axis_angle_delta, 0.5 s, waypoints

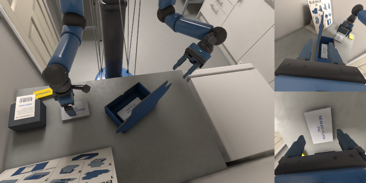R 472 -326 77, 0 0 -100, 100 -1 0, 94. L 529 143 276, 41 -85 -34, -89 -45 3, 45. Base. Camera 846 -206 756, -46 25 -85, 29 95 12

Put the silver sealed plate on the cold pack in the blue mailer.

right position: 0.1 0.1 -6.0; rotation: -0.88 -0.17 0.45 0.1
left position: 0.0 0.0 0.0
base: 0.0 0.0 0.0
